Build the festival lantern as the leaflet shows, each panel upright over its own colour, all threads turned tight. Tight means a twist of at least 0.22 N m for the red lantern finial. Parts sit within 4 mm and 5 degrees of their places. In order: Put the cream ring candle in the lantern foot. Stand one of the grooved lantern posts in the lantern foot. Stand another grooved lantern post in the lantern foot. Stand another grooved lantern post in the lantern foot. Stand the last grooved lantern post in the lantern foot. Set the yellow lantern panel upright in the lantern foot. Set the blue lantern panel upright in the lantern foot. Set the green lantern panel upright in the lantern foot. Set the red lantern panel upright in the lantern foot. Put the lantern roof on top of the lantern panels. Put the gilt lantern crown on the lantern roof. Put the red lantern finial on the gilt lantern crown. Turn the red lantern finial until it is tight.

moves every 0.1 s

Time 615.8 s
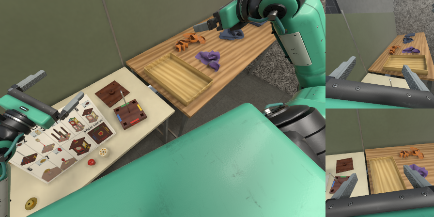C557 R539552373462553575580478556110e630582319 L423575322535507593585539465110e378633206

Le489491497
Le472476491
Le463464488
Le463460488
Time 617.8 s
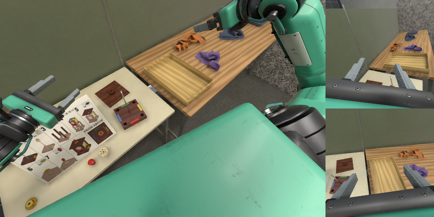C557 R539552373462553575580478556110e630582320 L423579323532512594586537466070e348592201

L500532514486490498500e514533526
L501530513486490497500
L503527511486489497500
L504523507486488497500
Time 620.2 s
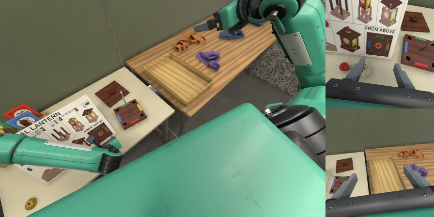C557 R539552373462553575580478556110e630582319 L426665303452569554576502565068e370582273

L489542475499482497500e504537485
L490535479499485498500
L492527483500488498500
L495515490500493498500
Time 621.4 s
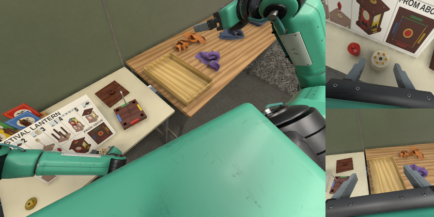C557 R539552373462553575580478556110e630582319 L419689296443572540557500582068e372598266

L488520508e503500504
L489516507e502500503
L492510503e501500501
hold
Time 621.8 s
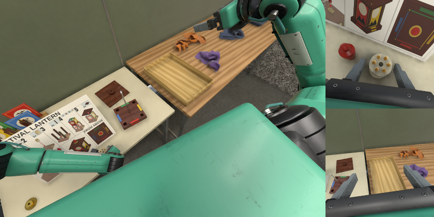C557 R539552373461553575580478556110e630582319 L414697299443572540557500582068e373598267

hold
L500499499
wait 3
L500499498
hold
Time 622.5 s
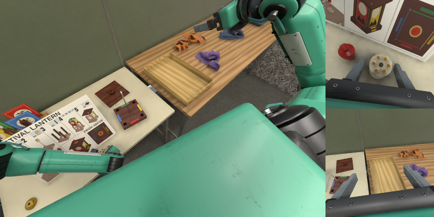C557 R539552373461553575580478556110e630582319 L414697299443572540557500582068e373598267

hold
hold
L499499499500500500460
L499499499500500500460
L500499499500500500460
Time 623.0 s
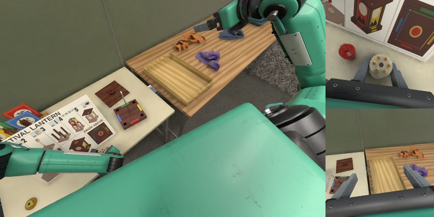C557 R539552373461553575580478556110e630582319 L414697299443572540557500582047e373598267

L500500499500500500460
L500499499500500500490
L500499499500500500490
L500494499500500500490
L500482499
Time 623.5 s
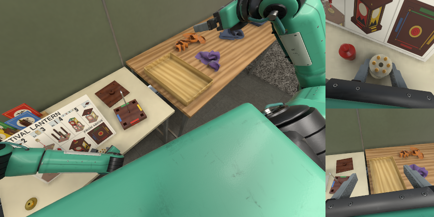C557 R539552373461553575580478556110e630582319 L414696299443572539557500582045e373598267

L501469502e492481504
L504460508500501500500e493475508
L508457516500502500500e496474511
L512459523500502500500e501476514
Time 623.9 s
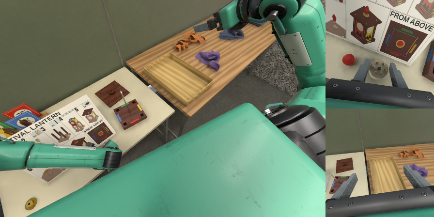C557 R539552373461553575580478556110e630582319 L415682302444572540558500581047e370588270

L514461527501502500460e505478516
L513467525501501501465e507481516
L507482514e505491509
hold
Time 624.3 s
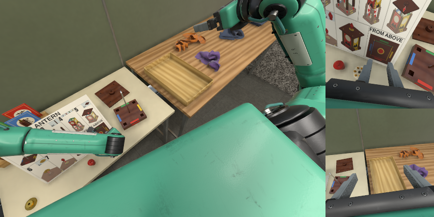C557 R539552373461553575580478556110e630582319 L421667313444572542560500580025e372580276

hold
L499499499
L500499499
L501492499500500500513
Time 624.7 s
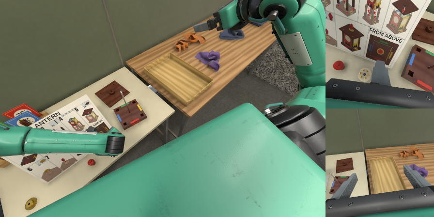C557 R539552373462553575580478556110e630582319 L421667313444572542560500580000e372580276

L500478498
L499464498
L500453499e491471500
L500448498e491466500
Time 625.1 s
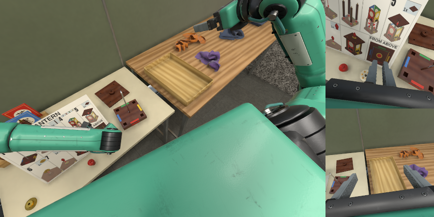C557 R539552373461553575580478556110e630582319 L422652313444572542560500580013e369572275

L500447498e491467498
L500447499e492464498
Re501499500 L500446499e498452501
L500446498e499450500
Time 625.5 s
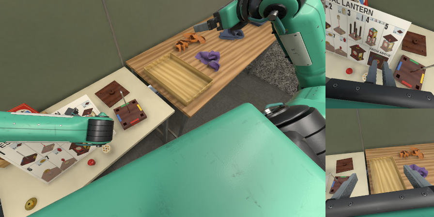C557 R539552373461553575580478556110e630582319 L422629313444572542560500580013e367555275

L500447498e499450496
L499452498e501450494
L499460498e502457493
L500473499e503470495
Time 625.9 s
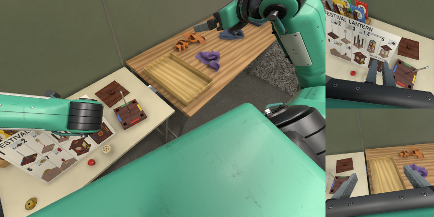C557 R539552373461553575580478556110e630582319 L421608313444572542560500580013e367534273

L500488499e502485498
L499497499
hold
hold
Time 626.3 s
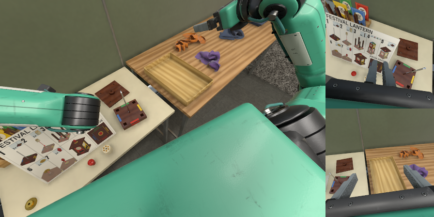C557 R539552373461553575580478556110e630582319 L421605313444572541560500580013e368530272

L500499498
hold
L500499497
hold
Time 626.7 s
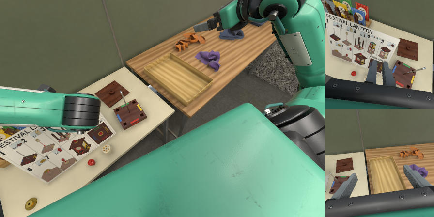C557 R539552373461553575580478556110e630582319 L422605313444572541560500580013e368530272

hold
hold
L500512497500503500540
L500526495500506500540
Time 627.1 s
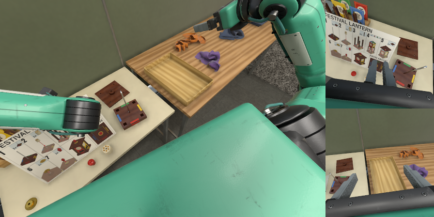C557 R539552373461553575580478556110e630582319 L422607312445572542561500579014e367532272

L498538492500506500540
L498545491500504500532e499529507
L499549490e503532510
L500549490e504534510
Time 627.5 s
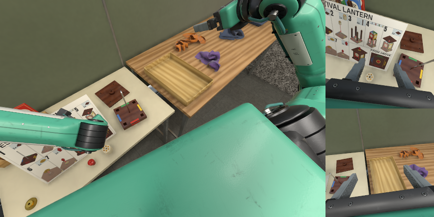C557 R539552373462553575580478556110e630582319 L421629309447572545566500575068e368544276

L501549489e505537509
L502549489e506539507
L503549489e507539506
L503549489e509536506
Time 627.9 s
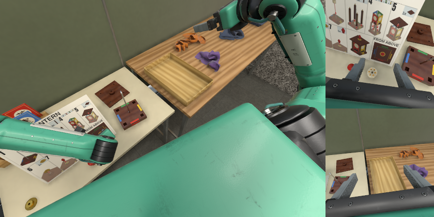C557 R539552373462553575580478556110e630582319 L422649305447572546566501575068e371561279

L504549489501500500500e512538505
L506549490501499500500e513540503
L506549489501497500500e515542501
L506547489501495500500e516540500
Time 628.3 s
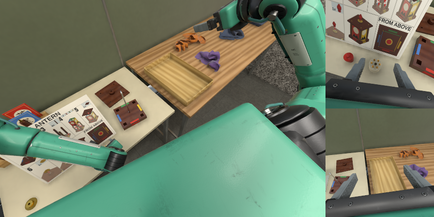C557 R539552373462553575580478556110e630582319 L425673300445571545563500577068e377579281

L505540490500493500500e514535498
L503530491500493500500e511527497
L501516494500496500500
hold
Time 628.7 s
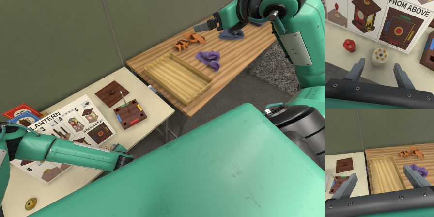C557 R539552373461553575580478556110e630582319 L426684297442571540557500582068e382591280

hold
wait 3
L500499500
hold
L499500500
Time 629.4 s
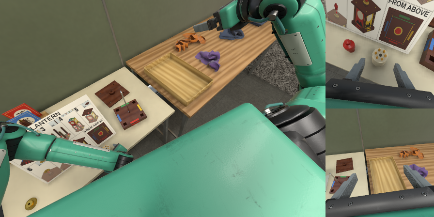C557 R539552373461553575580478556110e630582319 L426684298442571540557500582068e382591280

hold
hold
L494507503
L488515507e494509490
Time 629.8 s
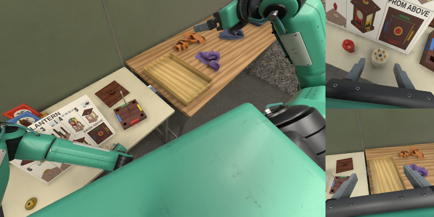C557 R539552373461553575580478556110e630582319 L425685298442571540557500582068e381591279

L486519508e491514484
L485520508
L486518508
L489516506
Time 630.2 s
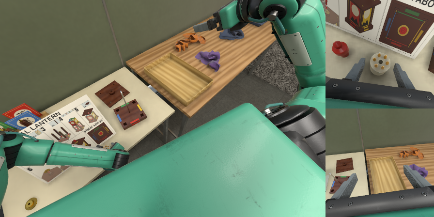C557 R539552373462553575580478556110e630582319 L419694303442571540557500582068e379596275

L494509503
hold
hold
hold
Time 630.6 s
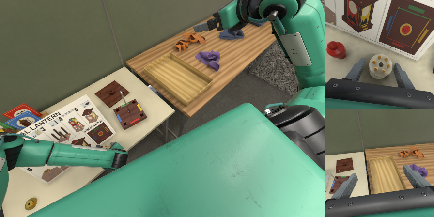C557 R539552373461553575580478556110e630582319 L417697304442571540557500582068e379597274

L499499499500500500460
L499499499500500500460
L500499499500500500460
L500499499501500500460
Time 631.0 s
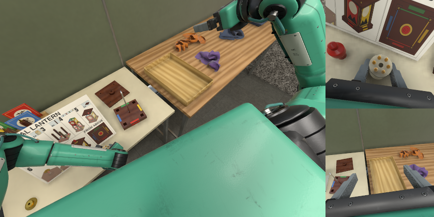C557 R539552373461553575580478556110e630582319 L417697304442571540557500582045e379596274

L500499499501500500490
L500500499500500500490
L500492499500500500490
L500478499
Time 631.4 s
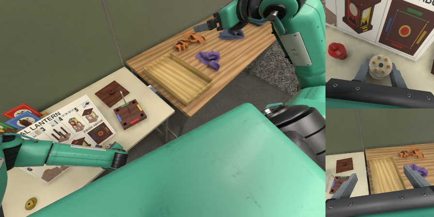C557 R539552373461553575580478556110e630582319 L417694304442570541557500582045e378596274

L502465504e491478505
L505456511500502500500e494471510
L508453519500503501500e497468513
L511454525500503501500e501470514
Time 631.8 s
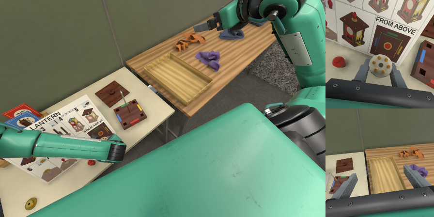C557 R539552373461553575580478556110e630582319 L420675310443570542560500580045e375584277

L513456529500503500500e504471514
L514458531500503500500e506472514
L514459532e508474514
L514458532501501500500e508474513
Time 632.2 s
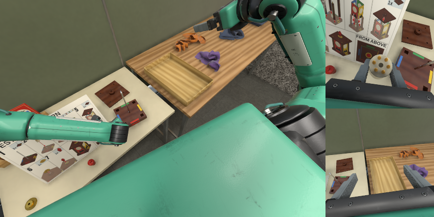C557 R539552373462553575580478556110e630582319 L426657325444570544562500578045e378572283

L515458533501502500500e510474513
L515459533501503500500e511475512
L515460532500503500500e511475511
L515459532500503500500e511475510
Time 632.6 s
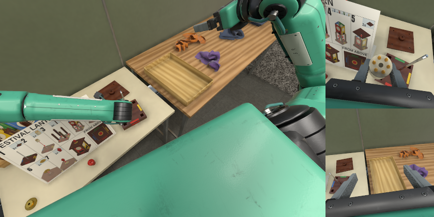C557 R539552373462553575580478556110e630582319 L433639339446570546565500576045e382561288

L514463529501504500500e512479509
L512470524501503501500e510484508
L508479516e507489505
L503490506501501500500e503495502
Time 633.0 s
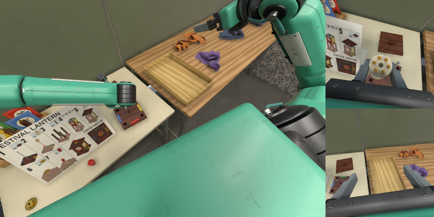C557 R538552373462553575580478556110e630582319 L438629349447570549568500573045e386553292

Le500498500
hold
hold
hold
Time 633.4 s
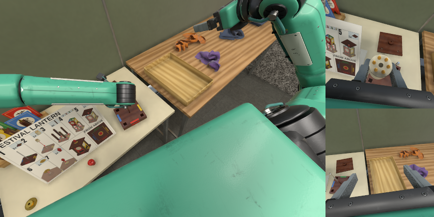C557 R538552373461553575580478556110e630582319 L438628349448569549568500573045e386552292

L502500511
L505501523499500500500
L507502531
L508503534
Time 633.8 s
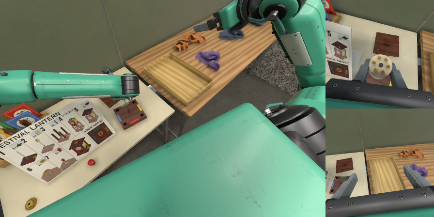C557 R539552373462553575580478556110e630582319 L441629360447570548568501573045e391554294

L506504525
L503505514500500499500
L501506505
L500507500
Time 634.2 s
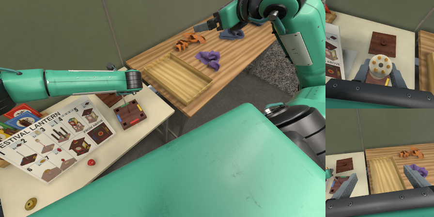C557 R538552373462553575580478556110e630582319 L442632366448570548568501573045e395556297

L500508498
L500508498
L500505499
hold
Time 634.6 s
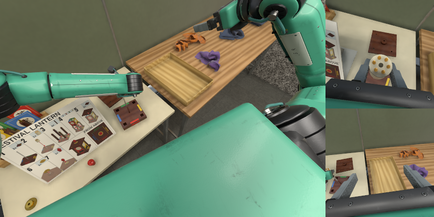C557 R538552373461553575580478556110e630582319 L442635366448570548568501573045e396559297

hold
L500513498
L500527498e507516502
L500537499e509521502
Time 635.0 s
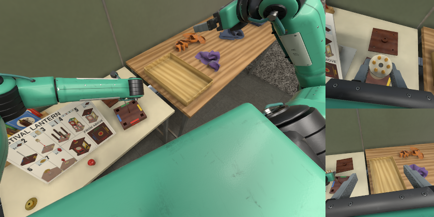C557 R538552373462553575580478556110e630582319 L442644366448570548568500573045e397563297

L500540499e509525501
L500542498e511527501
L500541498
L499541498
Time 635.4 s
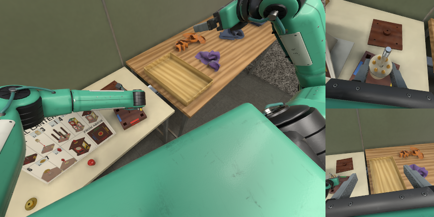C557 R538552373462553575580478556110e630582319 L442662366448570548568501573045e401573297

L499542498
L500541499
L500540498
L500537498e515524497
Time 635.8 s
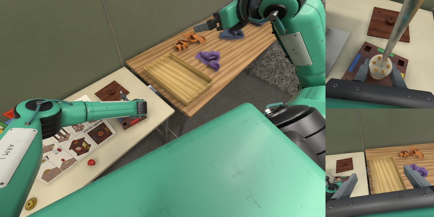C557 R538552373462553575580478556110e630582319 L442681366448570548568501573045e407586296

L500532498e515520498
L500522499
L500513498
L500505498
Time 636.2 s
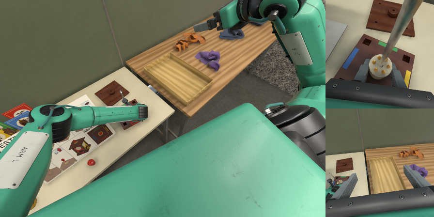C557 R538552373462553575580478556110e630582319 L442689366448570549568500573045e411592295

hold
hold
hold
L499504498500500500517
